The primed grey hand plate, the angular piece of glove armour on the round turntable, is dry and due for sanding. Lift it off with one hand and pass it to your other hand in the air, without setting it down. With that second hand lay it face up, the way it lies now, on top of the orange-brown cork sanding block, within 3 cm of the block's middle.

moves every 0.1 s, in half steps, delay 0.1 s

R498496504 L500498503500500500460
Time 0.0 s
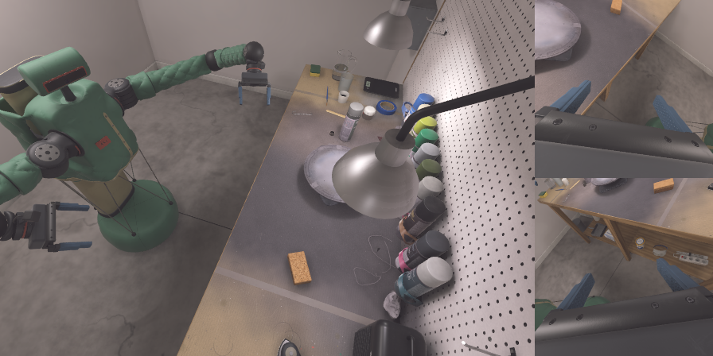C552 R379678344569563535538509408110e225693317 L497679494504568427401493488110e435703626

L514506499501502492460
R498498501 L539518496503504480460
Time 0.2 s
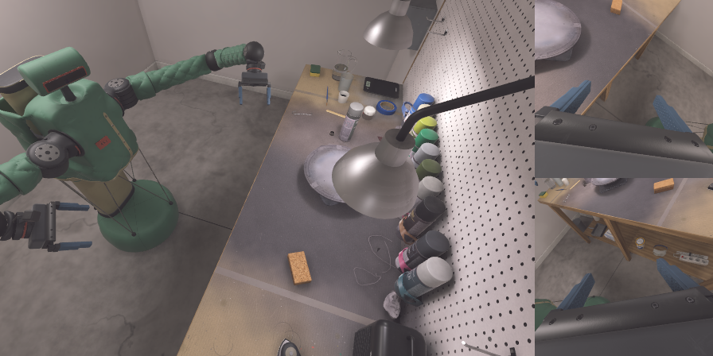C552 R379678344569563535537509408110e226693317 L498679494505568427401494488100e435703626

L561530492507504472478
L575536490510504466500
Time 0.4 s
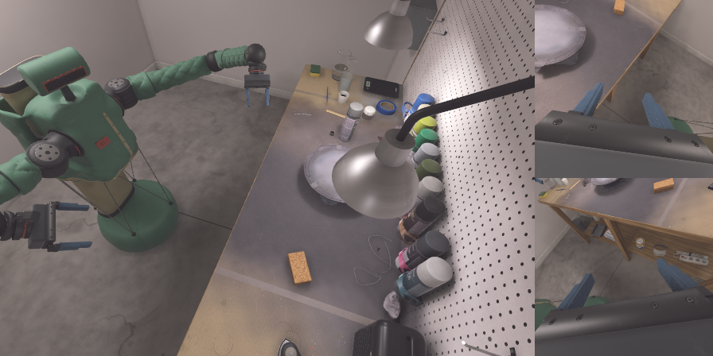C552 R379678344569563535537509408110e226693317 L503682493509569428401502490068e435704625

L579536489511506465500
L580536491514506465500
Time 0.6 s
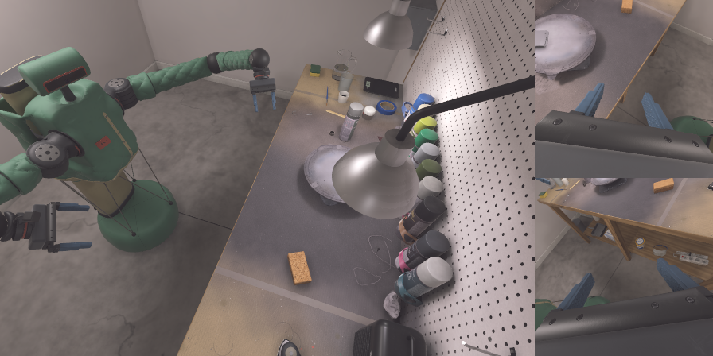C552 R379679344569563535537509408110e226693317 L512687491517570431402516492068e437705622

L579536489515506467500
L580536491515508467500e518500464
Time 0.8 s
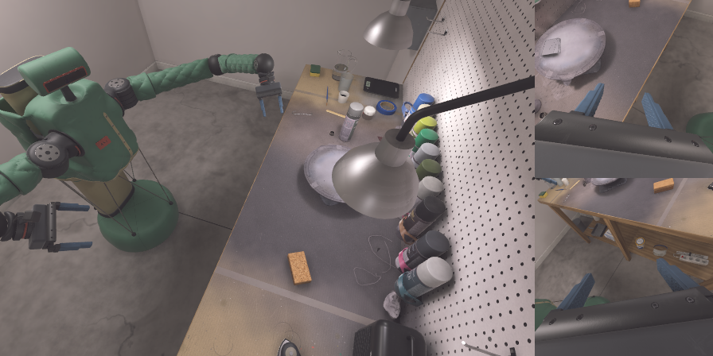C552 R379679344569563535537509408110e226693317 L520691490524571434404528495068e439706619

R498496504 L582538490518508467500e523498456
L580538491521508467500
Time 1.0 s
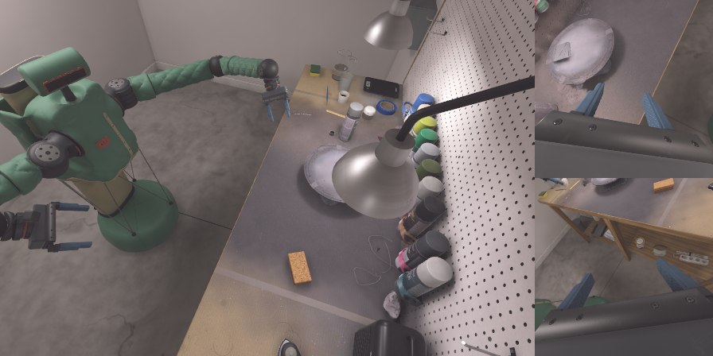C552 R379679344569563535537509408110e226694317 L529695489530572437408539501068e441706615

L582538490524508468500
L581538493523508471500
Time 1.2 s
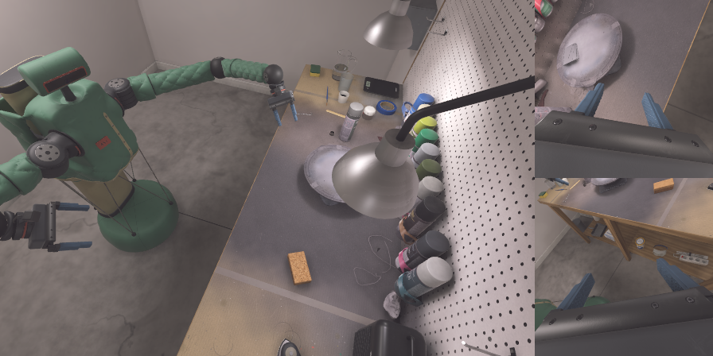C552 R379678344569563535537509408110e226693317 L538700487537573442413549508068e443706611

L580538491526508474500
L581538493527508476500
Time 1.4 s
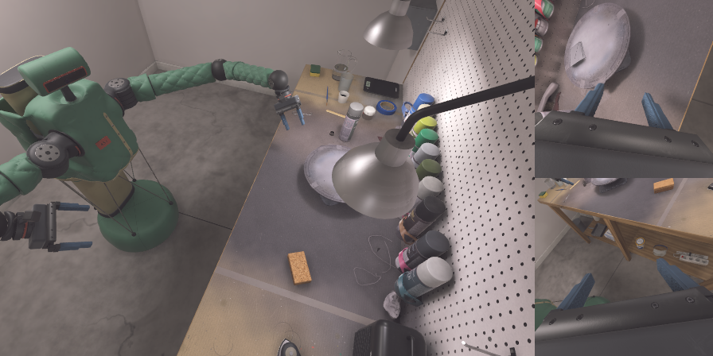C552 R379678344569563535537509408110e226693317 L547705486542574448419557515068e445706606

L583538492530508476500
L585540490530508476500
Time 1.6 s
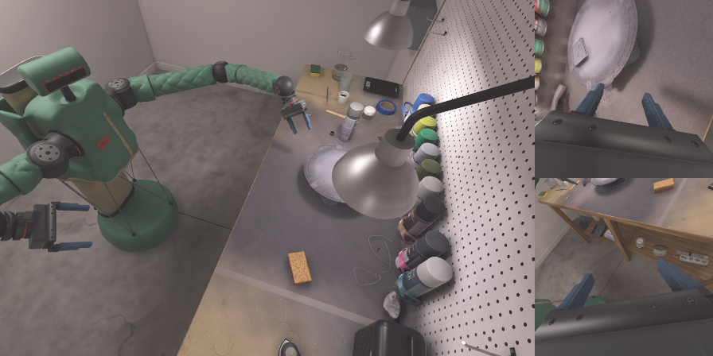C552 R379679344569563535537509408110e226693317 L556709485547575454425562524068e448705600

L583548484527508480500
L576558482522508486500
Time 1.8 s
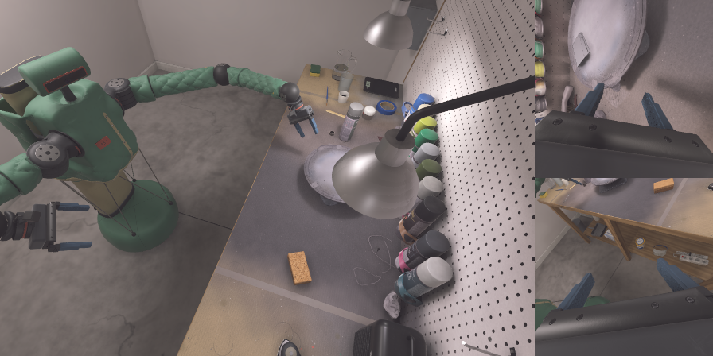C552 R379678344569563535537509408110e225693317 L566714483552576461431564534068e450705593

L560560481514504492500
L543556484
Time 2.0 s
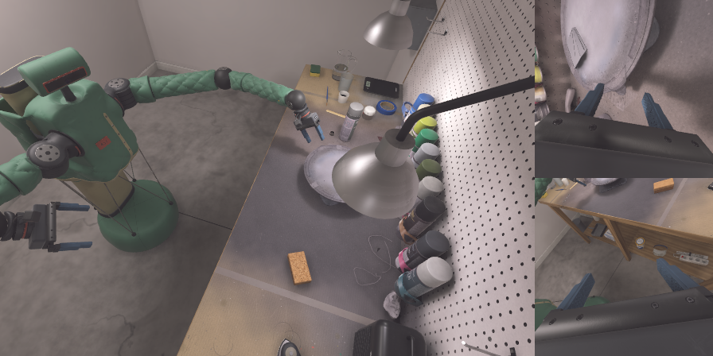C552 R379679344569563535537509408110e225693317 L573721481553577465435564540068e452706586

L525546490
L514536495
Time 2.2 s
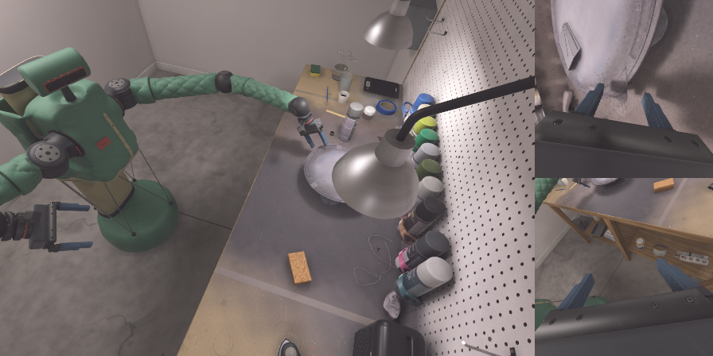C552 R380679344569563535537509408110e226693317 L578727479554577466435564541068e454708580

L506520498
hold
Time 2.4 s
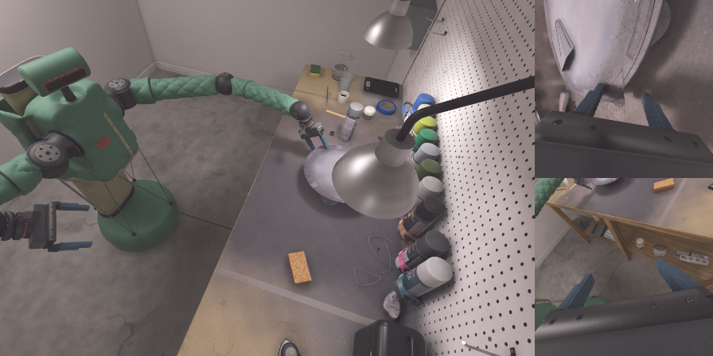C552 R379678344569563535537509408110e225693317 L579730479554577466435564541069e454710579

hold
hold
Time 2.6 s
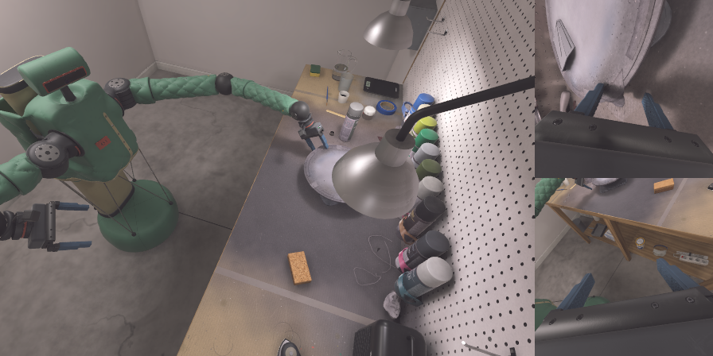C552 R379678344569563535537509408110e225693317 L579730478555576466436565541068e454710579

L496506498
L476506490500496503500
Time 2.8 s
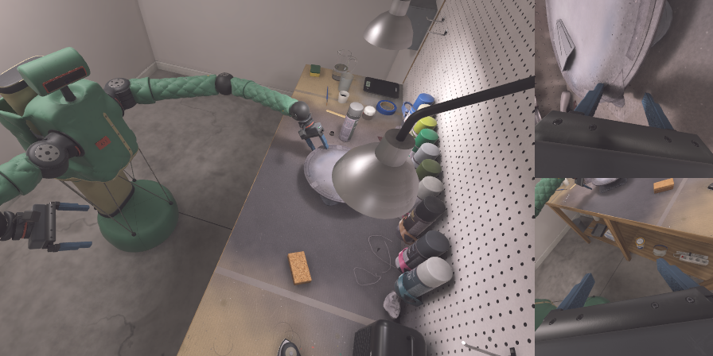C552 R379678344569563535537509408110e226693317 L579730478555576466436565540068e454710579

L453506480500492503500
L438506466501490502500
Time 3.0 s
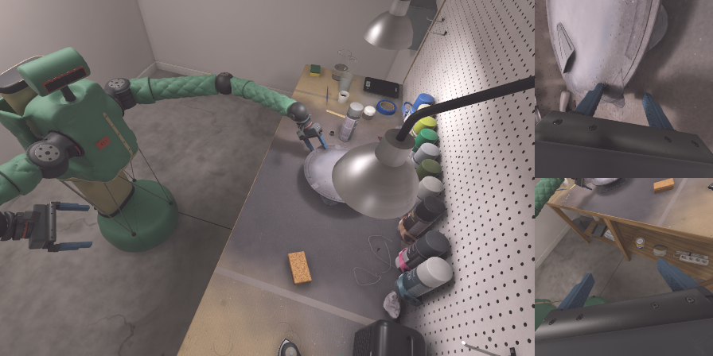C552 R379678344569563535537509408110e226693317 L576730477556576467435565539069e454710580

L434508454502490503500e502492489
L435508441501488504500
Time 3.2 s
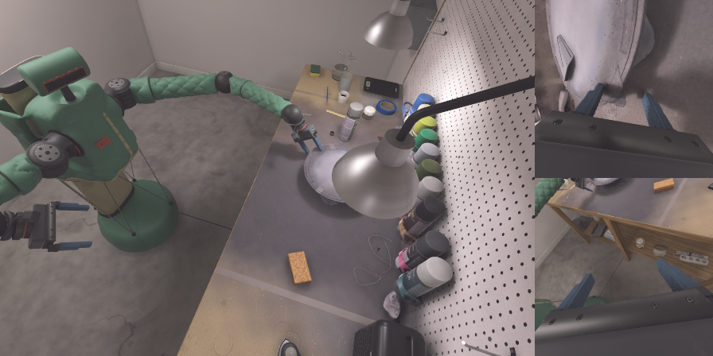C552 R379678344569563535537509408110e226693317 L569730473558575469434566536068e453710582

R498498501 L442508434501488504500
L451508429501488504500
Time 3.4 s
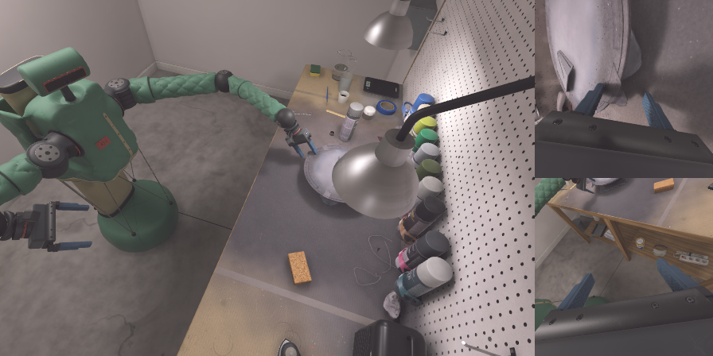C552 R379678344569563535537509408110e226694317 L562730467559576472432566533068e453708582

L459508426501488504500
L469506421500488503500
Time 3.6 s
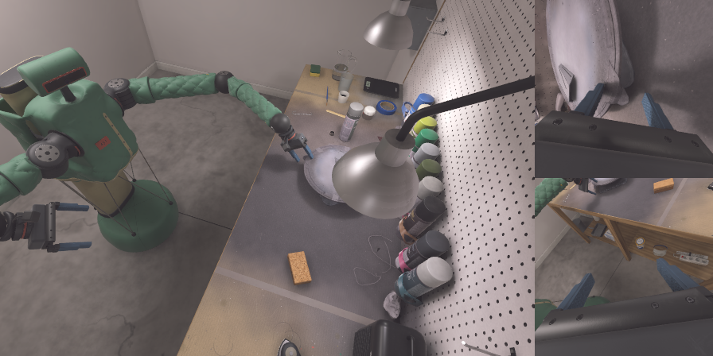C552 R379678344569563535537509408110e226694317 L558730459560576475430565530068e454707578

L477506418500488503500
L488506415501488504500
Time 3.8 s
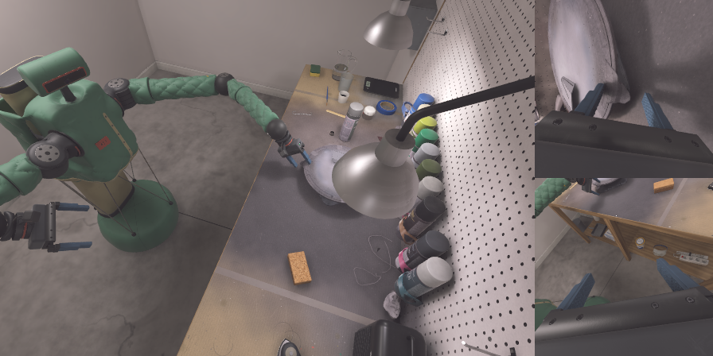C552 R379679344569563535537509408110e226694317 L555730450562575477429566526068e455706572

L495506419501488504500
L505506422501488504500
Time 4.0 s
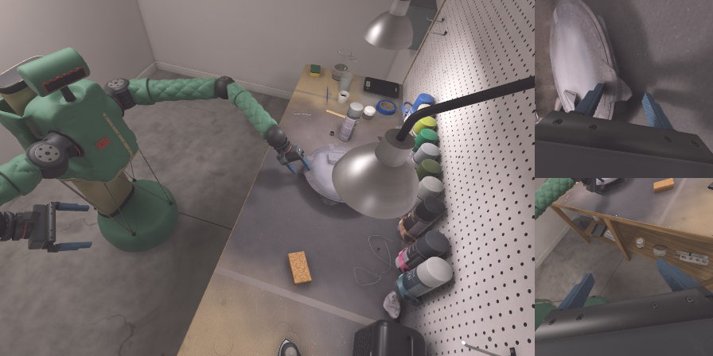C552 R379679344569563535537509408110e226694317 L554730441562576480428565523069e456705563

L511506430502488503500
L513506443501490502500
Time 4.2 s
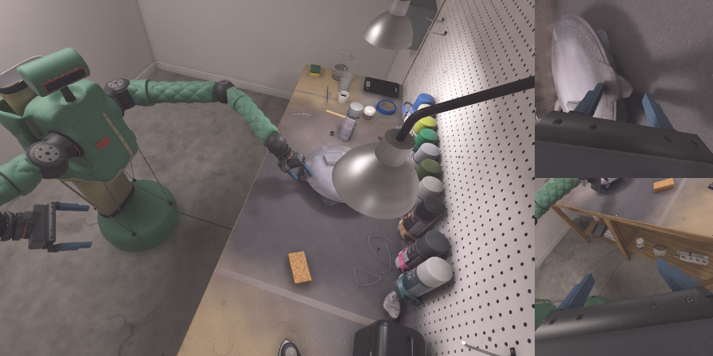C552 R379679344569563535537509408110e226694317 L555730433563576483427565519069e456704553

L511506457500492503500
L505506476
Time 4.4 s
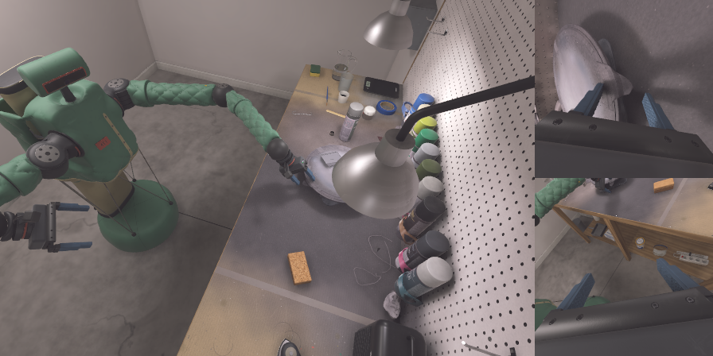C552 R379679344569563535537509408110e226694317 L557730427564576485426565517070e456704544

R498496504
hold
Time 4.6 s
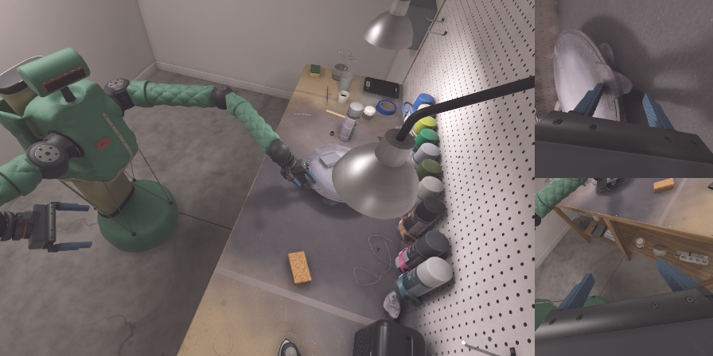C552 R379679344569563535537509408110e226694317 L558730425564576486426565515070e455703540

R500496503
L496502501
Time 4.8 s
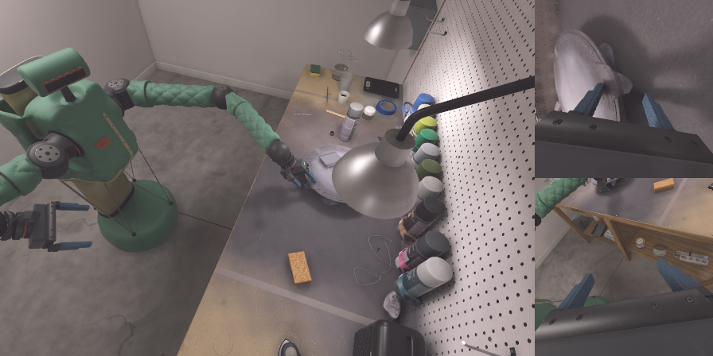C552 R379678344569563534537509408110e226694317 L558730425564576486426565515070e455703540

L490490500
L484474502
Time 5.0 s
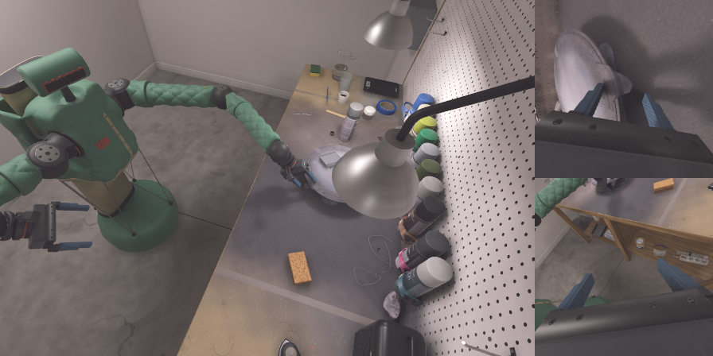C552 R379679344569563535537509408110e226694317 L558730425564576486426565515069e455703540

L473450507
L466434515498500501500
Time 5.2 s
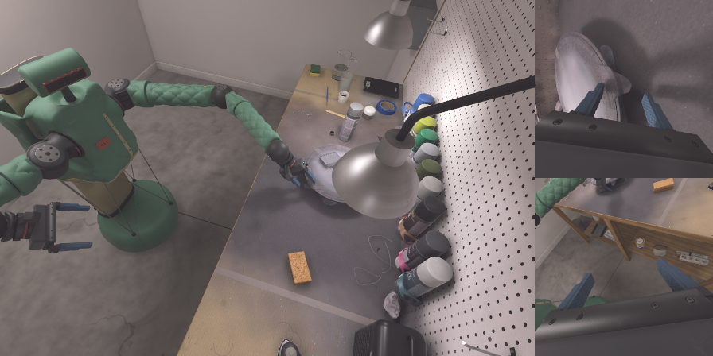C552 R380679344569563535537510408110e226694317 L556727425563576486425564516068e455702540

R495496504 L478434528487496502500
L502446540475490506500
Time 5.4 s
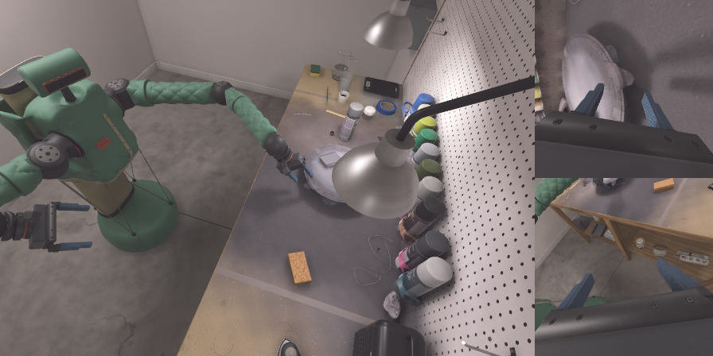C552 R379678344569563535538509408110e226694317 L552720427563576485425565515068e455699543

L523460545468488511500
L535474544465488513500
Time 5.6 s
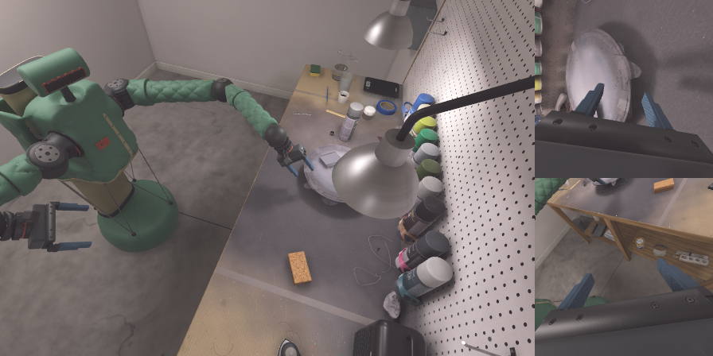C552 R379678344569563535538509408110e226694317 L553715431562576480423564505068e455698548

R500498503 L539480543465488513500
L539482543468488514500
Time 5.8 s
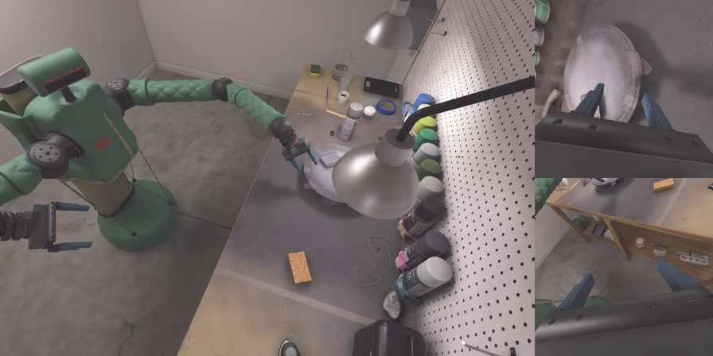C552 R379679344569563535537509408110e226694317 L558713436559576473420559493068e456700552

L538484542469488515500
R497496502 L537490545469488518540
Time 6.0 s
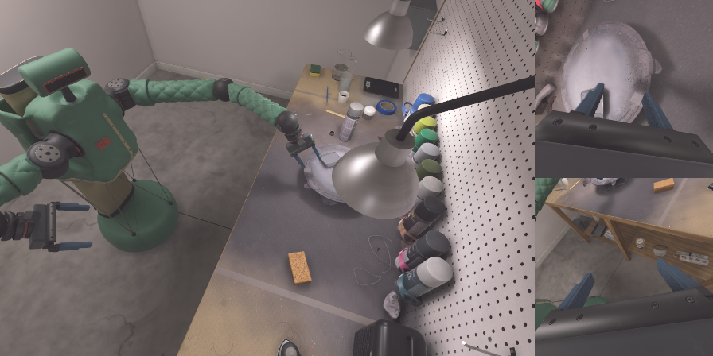C552 R379679344569563535537509408110e226694317 L562711440556576466417553483068e456702555

L536496543471488521540
L538500542472488523540
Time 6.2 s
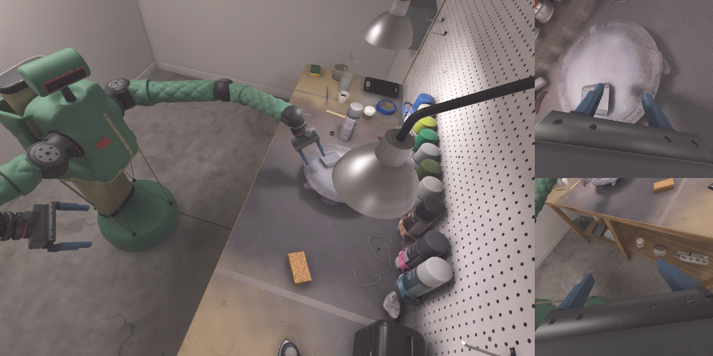C552 R379678344569563535537509408110e226694317 L566711445552575460415545473068e456704557

L538504542472488523537
L536510543474488522500
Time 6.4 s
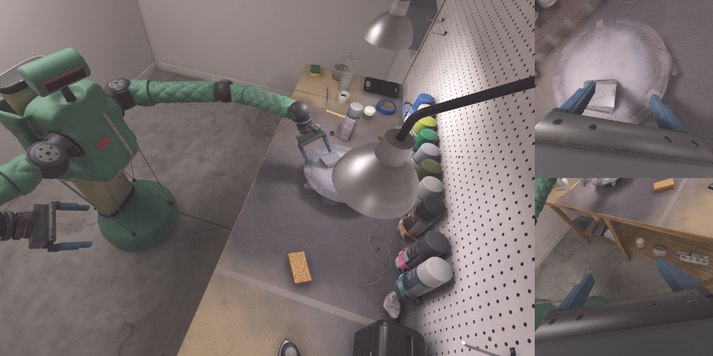C552 R379678344569563535537509408110e226694317 L571711449547576455413534465105e456706557

L536510543476488525500
L533508542479488525500
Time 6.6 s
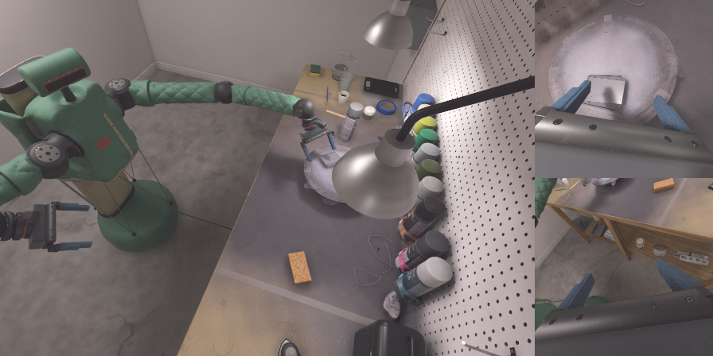C552 R379678344569563535537509408110e226694317 L575713453543575449412522458110e456708557

L529506536482490523500
L524506532484492519500
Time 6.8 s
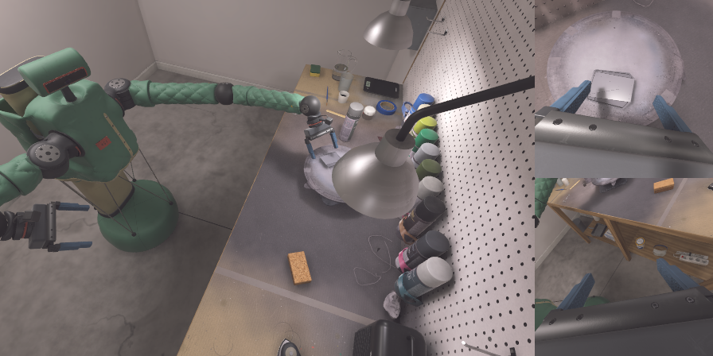C552 R379678344569563535537509408110e225694317 L579714457538575445412510453110e456708555

L515502521489494513500
L505500511
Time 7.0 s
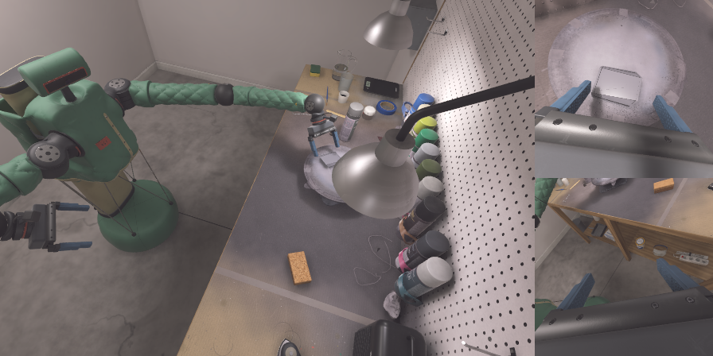C552 R379678344569563535537509408110e225694317 L581715460534574442413502451110e456708553

L499496506
L496496505500500500500
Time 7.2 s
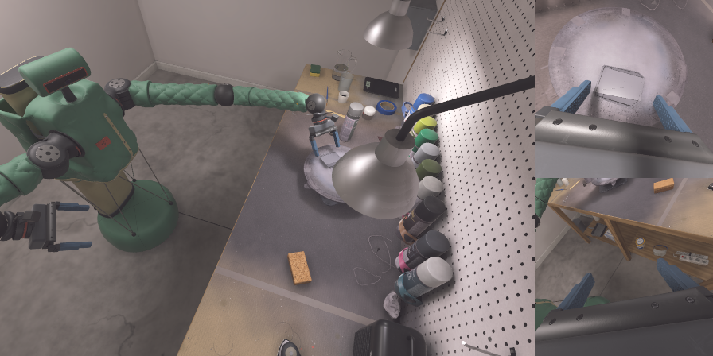C552 R379678344569563535537509408110e225694317 L582715461534574442413500450110e456708552

L498498504
hold
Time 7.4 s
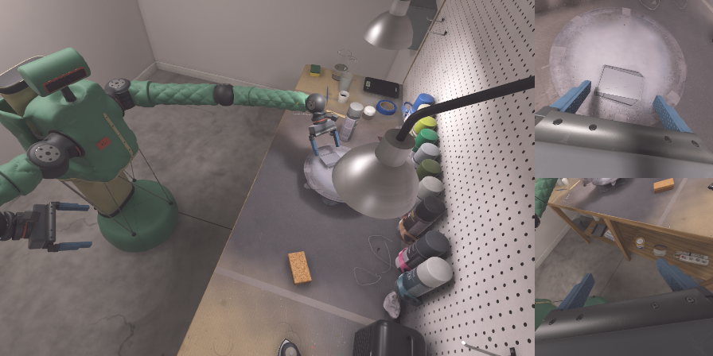C552 R379678344569563535537509408110e225694317 L582715461533574442413500450110e456708552

hold
hold
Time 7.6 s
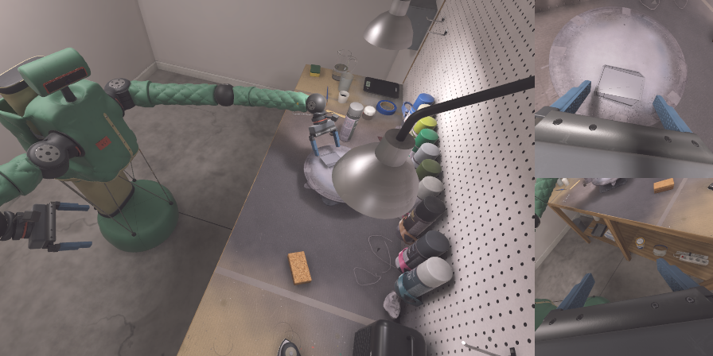C552 R379678344569563535537509408110e225694317 L582715461533574442413500450110e456708552

hold
L496494505
L495492506
hold
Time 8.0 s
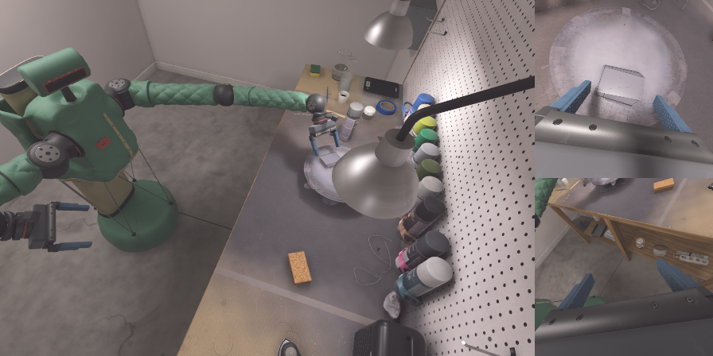C552 R379678344569563535537509408110e225694317 L582715461533574442413500450110e456708552

L495496504
hold
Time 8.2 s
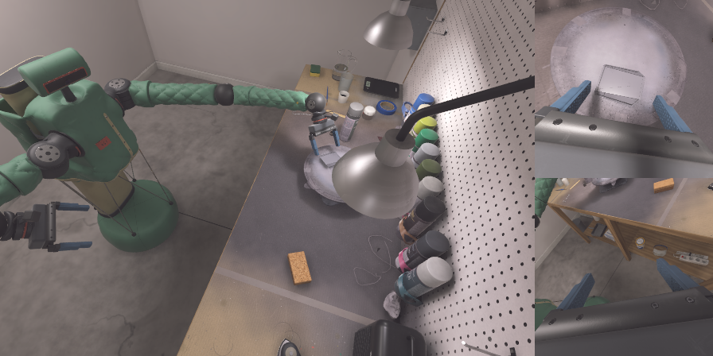C552 R379678344569563535537509408110e225694317 L582714461533574442413500450110e456708553

hold
L508518494500506500500
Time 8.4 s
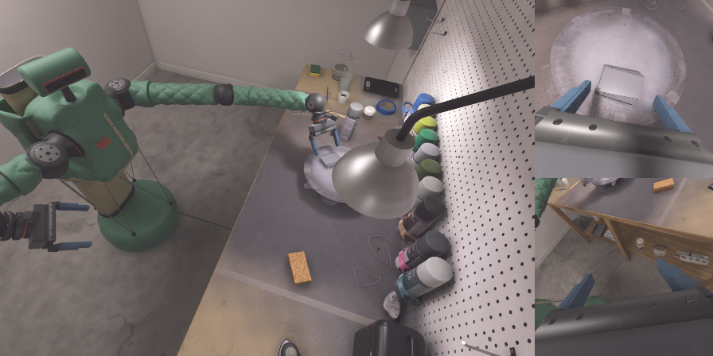C552 R379678344569563535537509408110e225694317 L581714461533574442413500450110e456708553

L517538490500512500500
L513544488500510500500
